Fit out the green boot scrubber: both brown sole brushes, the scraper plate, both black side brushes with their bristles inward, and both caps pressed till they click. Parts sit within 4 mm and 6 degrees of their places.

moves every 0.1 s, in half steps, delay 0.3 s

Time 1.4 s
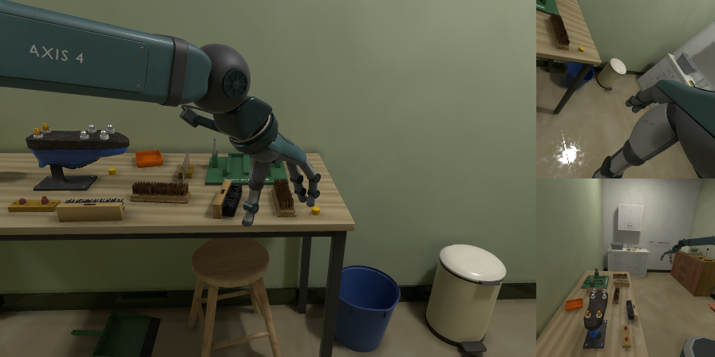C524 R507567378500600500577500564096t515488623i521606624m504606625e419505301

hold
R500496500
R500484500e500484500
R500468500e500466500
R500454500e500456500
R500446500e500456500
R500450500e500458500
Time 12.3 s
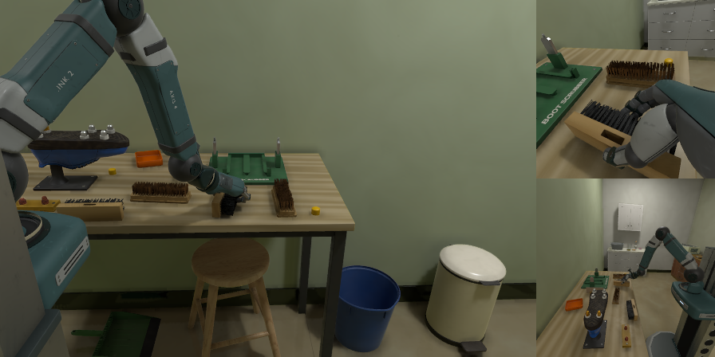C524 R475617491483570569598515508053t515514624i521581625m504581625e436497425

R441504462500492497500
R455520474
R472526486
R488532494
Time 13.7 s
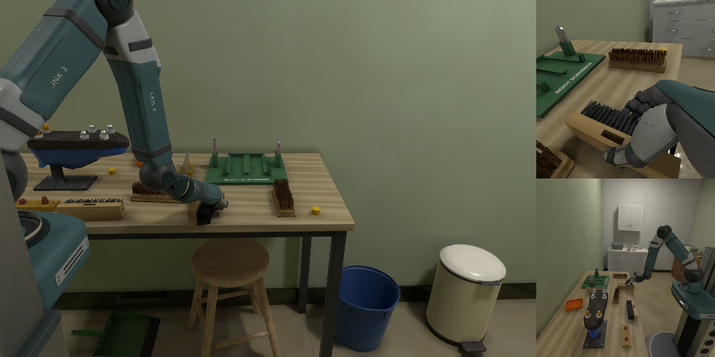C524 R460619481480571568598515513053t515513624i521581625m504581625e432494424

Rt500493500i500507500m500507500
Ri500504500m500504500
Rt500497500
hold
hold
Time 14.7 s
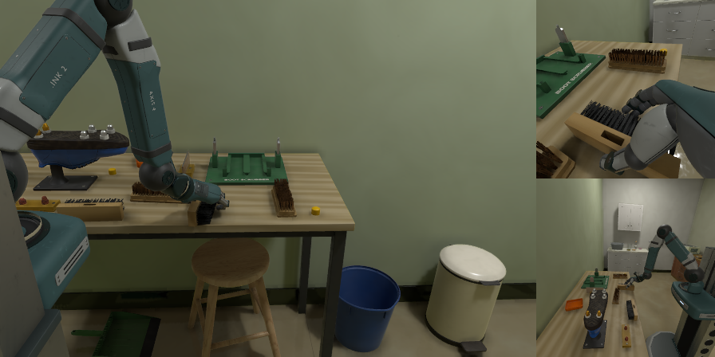C524 R460618481480570568598515513068t515505624i521589626m504589626e431493424

R481458514488480487500t500505500i500495500m500495500
R476472518485474484500t500502500i500499500m500499500
R473482518484472482500t501507500i500495500m500497500
R472486519484472482500t500503500i500498500m500498500
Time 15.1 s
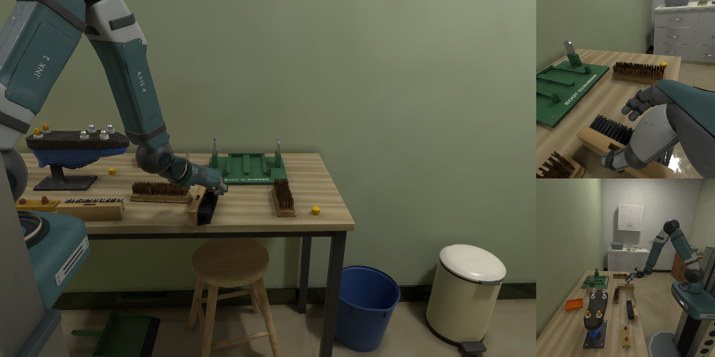C524 R459607481480572567598512516062t515508624i521586625m504585626e425485415

R472488519486470481500t500508499i500494499m500496499
R472488519486470481500t500497500i500501500m500501500
R472488519487472482500m500501500
R472490519487472482500t500495500
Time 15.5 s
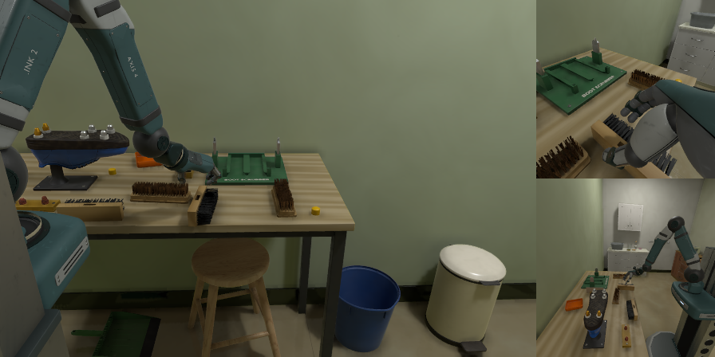C524 R454603484478581554594503534053t515514624i521581626m504582626e420481412

R472492519487470482500
R472494519487470482500
R473496518488470481500
R472496519488470481500
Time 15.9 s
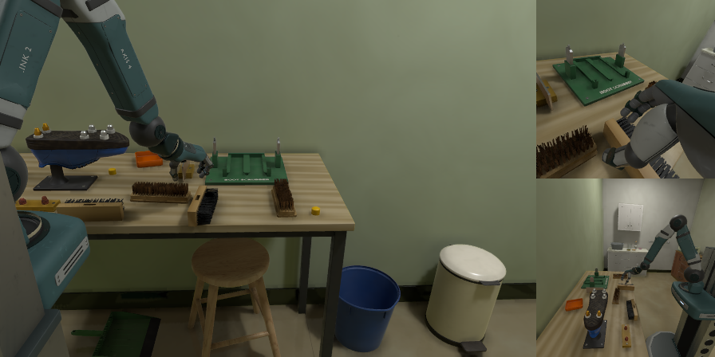C524 R448601487480589540584495554055t515512624i521582625m504582625e417480411

R470498517490470483500
R470500517490470483500
R472500516490470483500
R472502516490470483500
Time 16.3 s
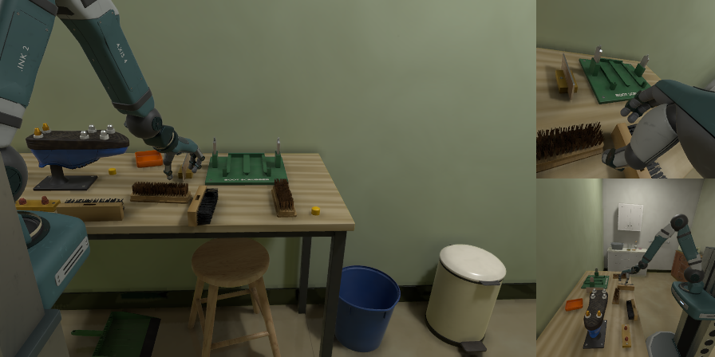C524 R442600491486595526567490573056t515511624i521582626m504582625e413479411

R472504516490470483500
R470506517490470483500
R470506517491470482500
R469508516491470482500
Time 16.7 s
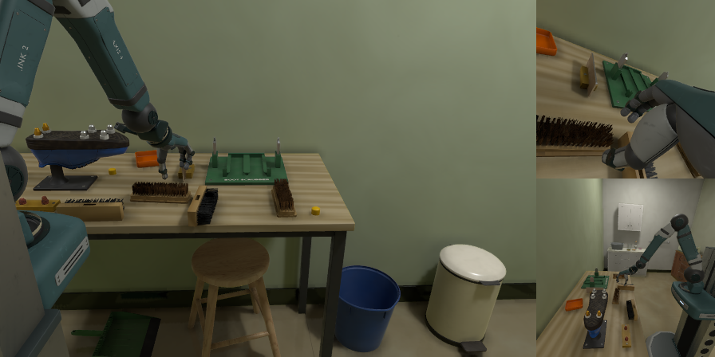C524 R438600494494598517551488585056t515511624i521582626m504582625e412479412

R472508516491470482500
R472510516491470482500
R471510514491470482500
R471508514492470483500
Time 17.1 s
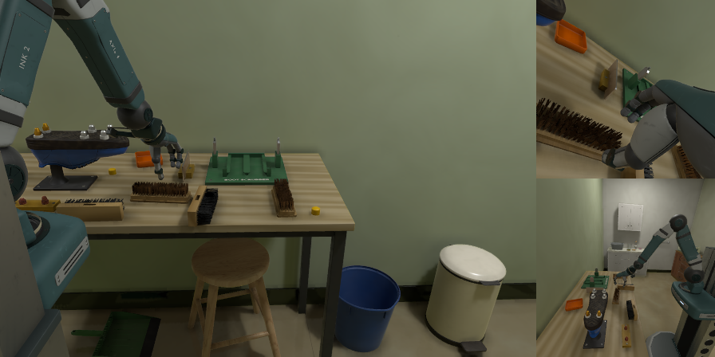C524 R432602497504599510529489595056t515511624i521582626m504582625e410480415

R472508513492472483500
R477508512495476486500
R483506508497484490500
R491502504499492496500
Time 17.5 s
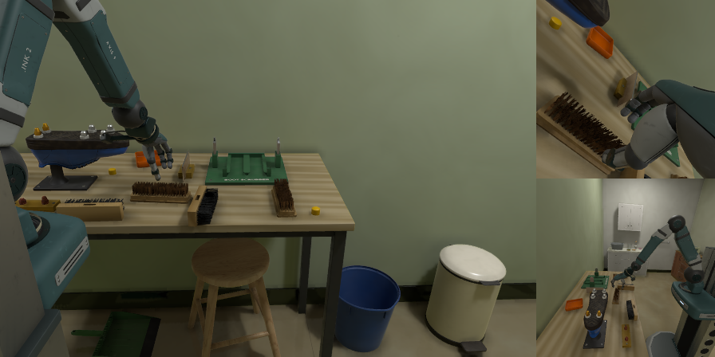C524 R427604500516599506506493600056t515511624i521582626m504582625e408482418

R496500501
hold
hold
R502520499
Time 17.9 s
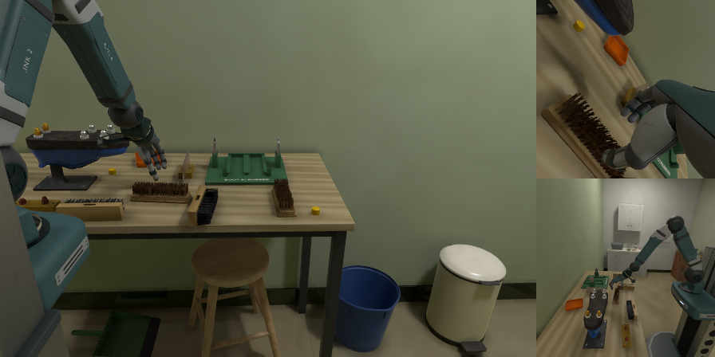C524 R424605501523597506492496600056t515511624i521582626m504582625e407483419

R504538495
R505542496498502501500
R502534499
R500530500500500500500
